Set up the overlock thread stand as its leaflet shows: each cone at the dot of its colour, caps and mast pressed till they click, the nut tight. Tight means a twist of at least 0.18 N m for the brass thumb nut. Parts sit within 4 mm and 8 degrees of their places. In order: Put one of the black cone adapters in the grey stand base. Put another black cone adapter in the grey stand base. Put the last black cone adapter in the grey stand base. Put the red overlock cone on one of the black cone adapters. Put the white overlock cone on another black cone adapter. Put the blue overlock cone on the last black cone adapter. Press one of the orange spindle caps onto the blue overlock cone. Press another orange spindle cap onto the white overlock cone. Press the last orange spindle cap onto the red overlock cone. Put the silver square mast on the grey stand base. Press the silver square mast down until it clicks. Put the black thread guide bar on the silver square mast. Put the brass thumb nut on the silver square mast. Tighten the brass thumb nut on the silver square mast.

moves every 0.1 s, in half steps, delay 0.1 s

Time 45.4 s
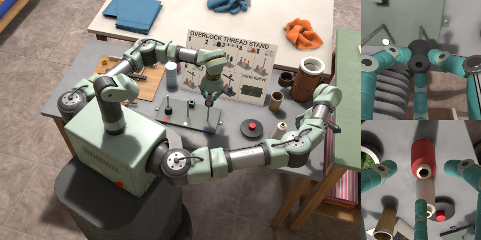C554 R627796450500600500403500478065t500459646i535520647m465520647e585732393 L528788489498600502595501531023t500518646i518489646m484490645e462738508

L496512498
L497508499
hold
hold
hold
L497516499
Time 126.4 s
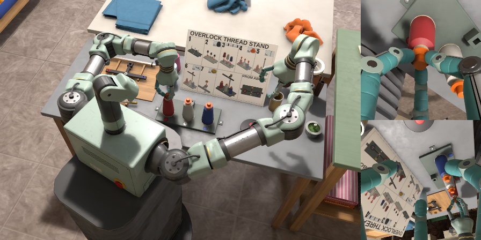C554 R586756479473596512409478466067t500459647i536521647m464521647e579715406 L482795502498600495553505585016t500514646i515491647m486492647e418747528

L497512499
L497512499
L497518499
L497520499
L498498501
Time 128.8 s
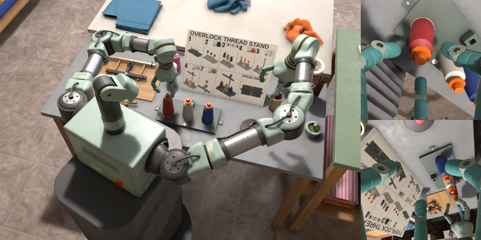C554 R586756479473596512409478466067t500459647i536521647m464521647e579715406 L480790506498600495552505585056t500536646i531482646m469482646e417744528

L445510610502488499500
L443528614503488501500
L442534617504488500500
L444536616504486500500
L444536616504486500500
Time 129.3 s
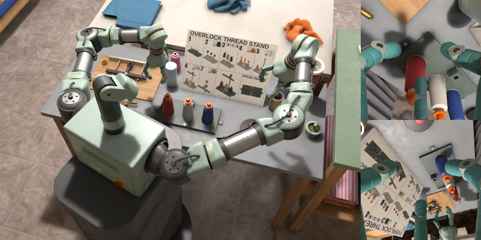C554 R585756479473596512409478466067t500459647i536521647m464521647e579715406 L470793529499600496544504590056t500536646i531482646m469482646e402742530

L446536615503486501500
L446536615504488500500
L446536615503488498500
L443536614504488500500
L443536614504486500500
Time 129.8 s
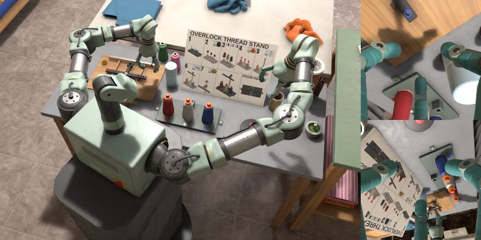C554 R585756479473596512409478466067t500459647i536521647m464521647e579715406 L459802554499600498535502593056t500536646i531482646m469482646e394744529

L446536612504488500500
L449536608504488500500
L454538601503490498500
L465538573503492501500
L479538546502494499500
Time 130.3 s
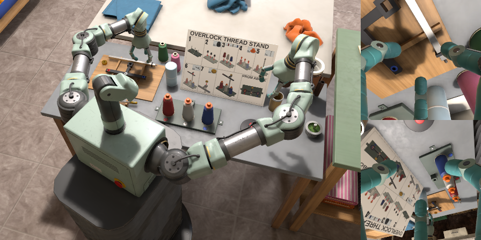C554 R585756479473596512409478466067t500459647i536521647m464521647e579715406 L448810578500600499527501596056t500536646i531482646m469482646e396747529

L490526518
hold
L499500498
hold
hold
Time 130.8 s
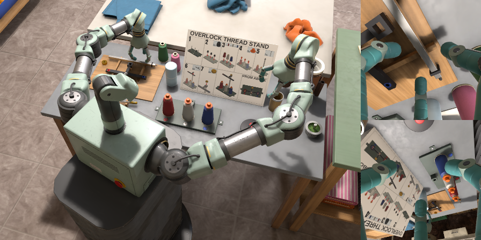C554 R585756479473596512409478466067t500459647i536521647m464521647e579715406 L446815582500600500525500597056t500536646i531482646m469482646e399750529

hold
hold
L502496496
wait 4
L498510497
L498522497
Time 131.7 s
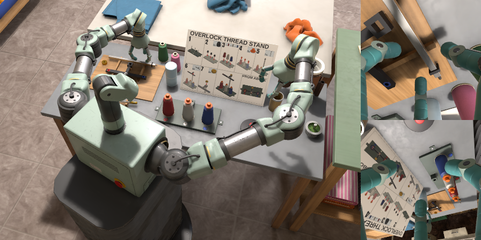C554 R585756479473596512409478466067t500459647i536521647m464521647e579715406 L446814582500600500525500597056t500536646i531482646m469482646e399750529

L498538497
L499540498
L499540498
L498532497
L498520497
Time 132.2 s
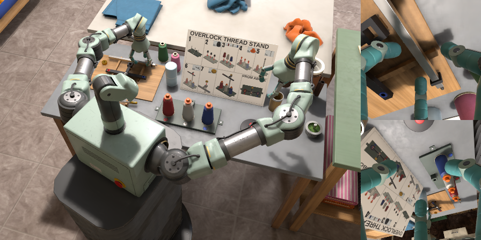C554 R585756479473596512409478466067t500459647i536521647m464521647e579715406 L446822582500600499525501597056t500536646i531482646m469482646e400754528

hold
hold
hold
Lt500490502m509505500
L499498498i495503500
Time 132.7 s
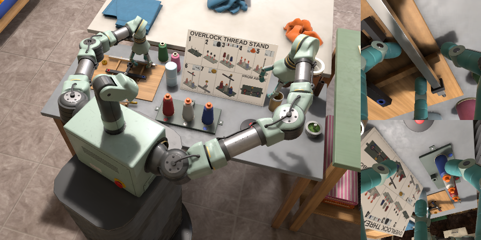C554 R585756479473596512409478466067t500459647i536521647m464521647e579715406 L446824582500600500525500597055t500536647i531482646m469482646e401755528

Lt500488501i493505501m508505500
Lt500485498
Lt500484497i496503501
Lt500484497
Lt500486497
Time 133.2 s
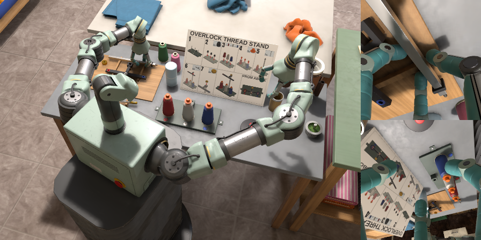C554 R585756479473596512409478466067t500459647i536521647m464521647e579715406 L446824582500600500525500597028t500514646i524486647m478487646e401755528

Lt500487498i498501500m501501500
Lt500486496i497503500m501503500
Lt500485495m502506500
Lt500487494i497506499m502510499
Li497507499m502514497
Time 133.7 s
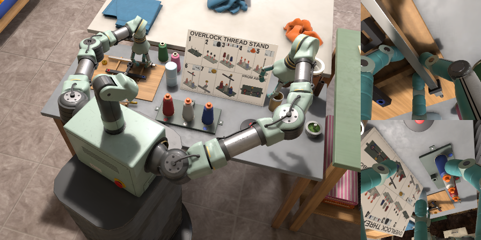C554 R585756479473596512409478466067t500459647i536521647m464521647e579715406 L446824582500600500525500597026t500506648i523483649m478483648e401755528

Li497508499m503517496
L500496496
L501480497
L501458497
L505424492501500497500e493470504
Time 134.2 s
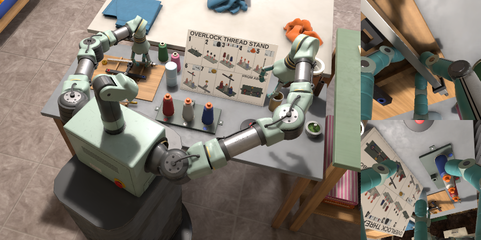C554 R585756479473596512409478466067t500459647i536521647m464521647e579715406 L446823582500600500525500597025t500508648i522482649m477488648e401755528

L510400482499500491500
L524390467495500480500
L539396448490502469500
L550408437488502461500
L556416431486502457500
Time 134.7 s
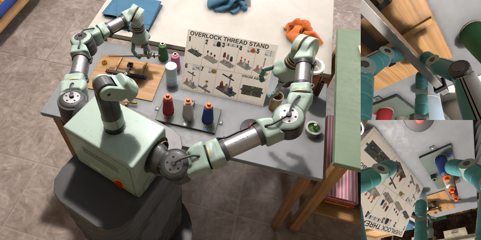C554 R585756479473596512409478466067t500459647i536521647m464521647e579715406 L451804576512599497526500597025t500508648i522482649m477488648e394747529

L558420430485502455500
L560422429485502455500
L559424427486502454500
L559422427486500454500
L557424428486500454500
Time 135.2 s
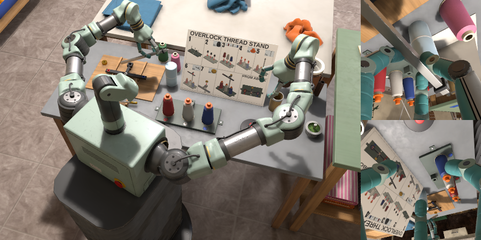C554 R585756479473596512409478466067t500459647i536521647m464521647e579715406 L465787561543589487527501596025t500508648i522482649m477488648e385749527

L558422430486500454500
L560424429486502454500
L560424429486502454500
L560424429486502454500
L560426429486502454500
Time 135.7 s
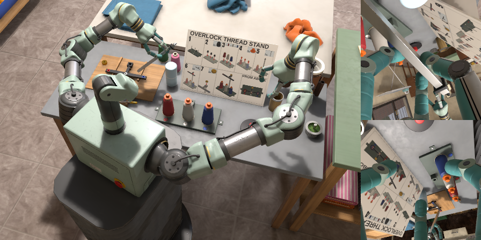C554 R585756479473596512409478466067t500459647i536521647m464521647e579715406 L478771546569569479528501596025t500508648i522482649m477488648e381756526

L560436429486500454500e522562489
L561450428488500453500
L561478428488500453500
L561504428489502455500
L560526429487502456500
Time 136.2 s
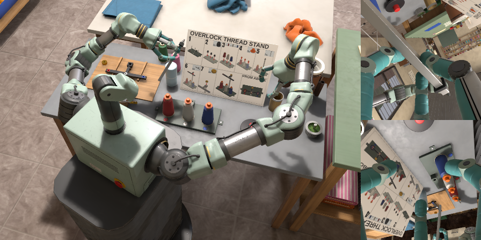C554 R585756479473596512409478466067t500459647i536521647m464521647e579715406 L492760531587541474529501596025t500508648i522482649m477488648e384768523

L560536429486500454500
L556538431487500456500
L554536435488500458500
L545530447491500466500
L534522460493500474500
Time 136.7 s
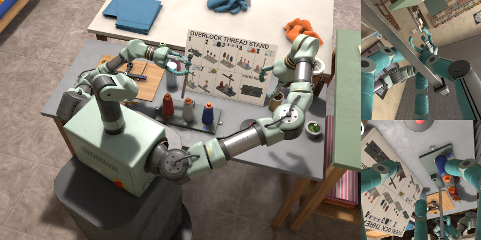C554 R585756479473596512409478466067t500459647i536521647m464521647e579715406 L505766517595509471529500596025t500508648i522482649m477488648e391792512

L519512477
hold
L500498496499500498500
hold
hold
hold
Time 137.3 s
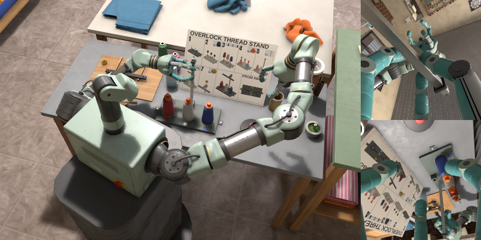C554 R585756479473596512409478466067t500459647i536521647m464521647e579715406 L509768513596500471529500596025t500508648i522482649m477488648e395801505

hold
L496498500
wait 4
L498498497504498500500
L498498497509496499500
L495498496515494498500
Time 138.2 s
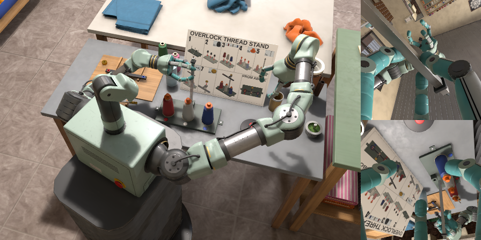C554 R585756479473596512409478466067t500459647i536521647m464521647e579715406 L508769513596500471529500596025t500508648i522482649m477488648e395801505

L493498497518492496500
L493498497517492497500
L496500498515494498500
hold
hold
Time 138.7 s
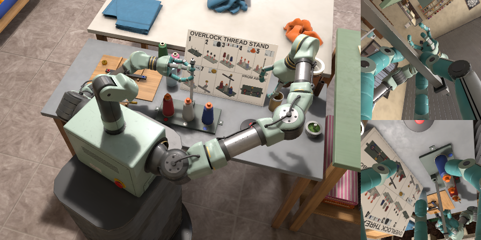C554 R585756479473596512409478466067t500459647i536521647m464521647e579715406 L508769513597502476524488596025t500508648i522482649m477488648e392801505

hold
hold
L498502497
L498506497499498498500
L498510497
L499510498
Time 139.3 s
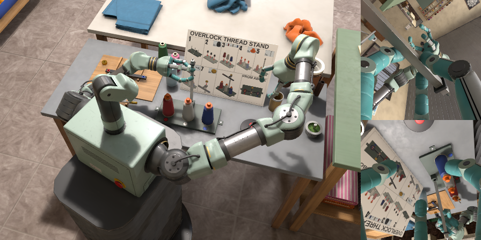C554 R585756479473596512409478466067t500459647i536521647m464521647e579715406 L508770513597502476524487596025t500508648i522482649m477488648e392801505

L499510498
L499512498
L499512498
L497512499
L497510499
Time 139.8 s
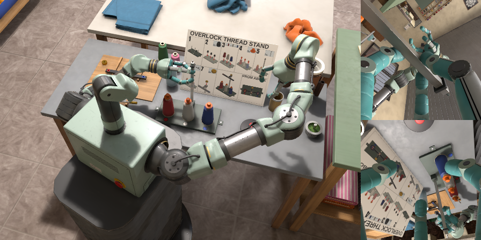C554 R585756479473596512409478466067t500459647i536521647m464521647e579715406 L508773513597501477523487596025t500508648i522482649m477488648e392803503

hold
L499502498
L499498498
hold
hold
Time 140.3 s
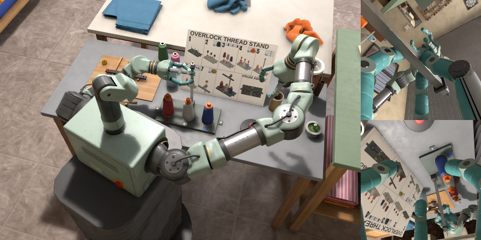C554 R585756479473596512409478466067t500459647i536521647m464521647e579715406 L508775513597501477523487596025t500508648i522482649m477488648e392804502

hold
L497500499
L497506499
L497510499
L498512497
L498512497
L498512497
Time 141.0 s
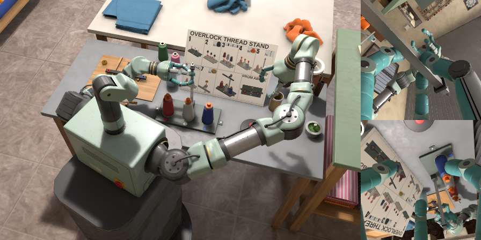C554 R585756479473596512409478466067t500459647i536521647m464521647e579715406 L508776513597501477523487596025t500508648i522482649m477488648e391804501

L499512498
L499512498
L499512498
L497512499
L497514499
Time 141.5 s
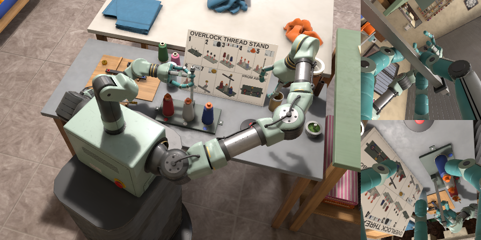C554 R585756479473596512409478466067t500459647i536521647m464521647e579715406 L508779513597501477523487596025t500508648i522482649m477488648e391806500

L497518499
L499522498
L499524498
L497524499
L497520499
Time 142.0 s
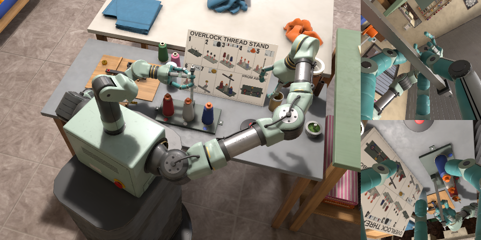C554 R585756479473596512409478466067t500459647i536521647m464521647e579715407 L508782513597501477523486596025t500509649i518483648m474490648e391807499

L497518499
L497520499
L497520499
hold
L499508498
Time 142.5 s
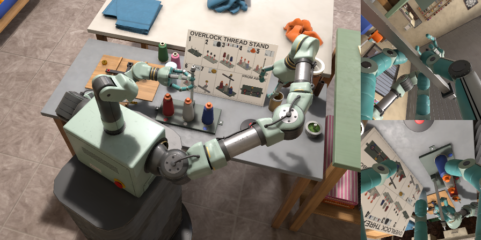C554 R585756479473596512409478466067t500459647i536521647m464521647e579715407 L508785513597501477523486596025t500509649i518483648m474490648e391808497

hold
hold
hold
L496500498501500502500t500490496i501503500m503499500
L496496498t500498499i500501500m501500500
Lt500501500i501500500m499500500
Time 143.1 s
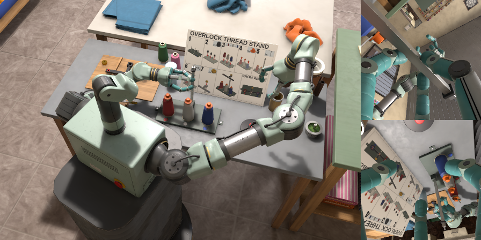C554 R585756479473596512409478466067t500459647i536521647m464521647e579715407 L508785513597501477523486596025t500508649i518482648m474488648e391808497

L496496500t500503500i503500500m497501500
L479498504t500504500i504499500m496500500
L459498509t500506499i506499500m495498500
L437492512506500506500t500520498i512497499m491493499
L433480513513502513500t500520498i513497499m491491499e445466522
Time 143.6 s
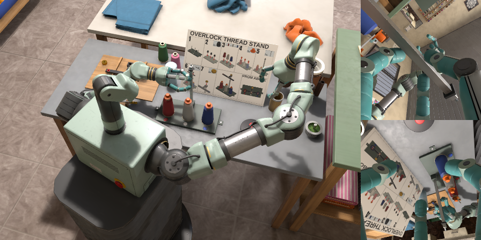C554 R586756479473596512409478466067t500459647i536521647m464521647e579715406 L504785514597502477523486596035t500515649i523481648m470487648e388807497

L453464507521502523500i508500499m495494499
L480452503528504530500i501502499m500498499
L503446498531504532500i497504499m504501499
L511444495532506534500m506502500
L513444494531506535500i498502500m506503500
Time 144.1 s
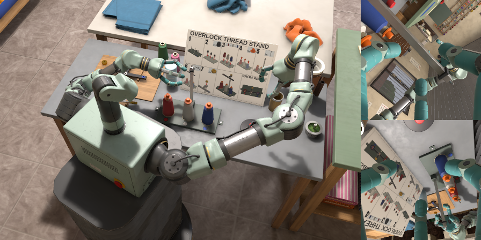C554 R585756479473596512409478466067t500459647i536521647m464521647e579715406 L498778515595523477528475593056t500533647i530482646m466481647e381796507

L511442495531508535500
L511442495531508535500
L513442494531510535500
L513442494529512536500
L515444493529514536500
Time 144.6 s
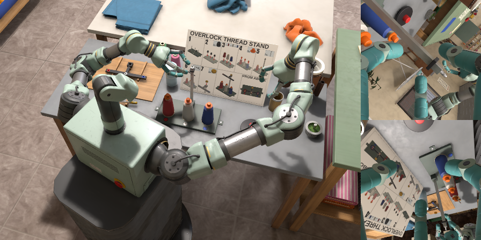C554 R585756479473596512409478466067t500459647i536521647m464521647e579715406 L500768514584551480542464583051t500533647i529483646m471483647e389774521

L513448494527516537500
L514452492527516537500
L512460493526516536500
L513468494526518536500
L513476494525518537500
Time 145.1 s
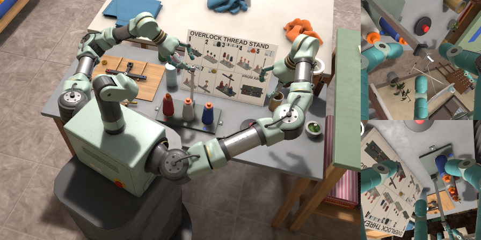C554 R585756479473596512409478466067t500459647i536521647m464521647e579715406 L503759514565574485560462570051t500534647i529483646m471483647e402750529

L515478493523520538500
L515480493521520539500
L515480493520520537500
L513480494520522537500
L513480494518522538500
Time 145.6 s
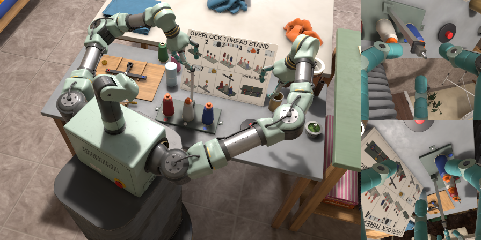C554 R586756479473596512409478466067t500459647i536521647m464521647e579715406 L506755513540591490579471554051t500534647i529483646m471483647e416730528

L513482494517522539500
L515482493516522537500
L515484493513522537500
L513488494512522535500
L509498495509516530500
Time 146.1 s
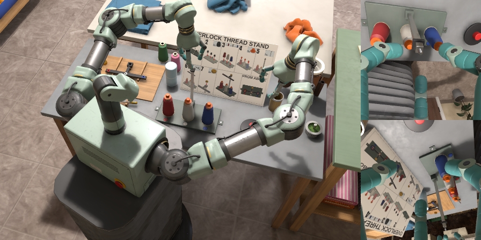C554 R586756479473596512409478466067t500459647i536521647m464521647e579715406 L509752512512599497592490537051t500534647i529483646m471483647e432712521

L504506495507512519500
L499508498503506510500
hold
hold
hold
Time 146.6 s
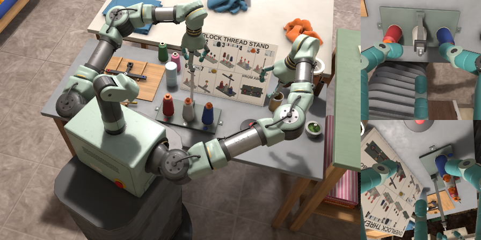C554 R586756479473596512409478466067t500459647i536521647m464521647e579715406 L510753512500600500595500530051t500534647i529483646m471483647e440707516

hold
L498508497t500495500i497502500m504502500
L498520497t500488500i490506500m510506500
L496532498t500492498i492505498m509505497
L496536500t500497500i498501500m502501500
L496534500t500498499i498501499m502501499
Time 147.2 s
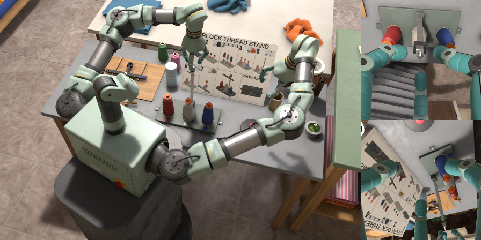C554 R586756479473596512409478466067t500459647i536521647m464521647e579715406 L510756512500600500595500530034t500524647i522487646m478488646e440709516

L497530499t500488496i487508495m513508495
L496520498t500498501i499501501m502501501
Lt500496499i494503498m506503498
Lt500488495i486508492m514508492
Lt500503501i502498502m497498502
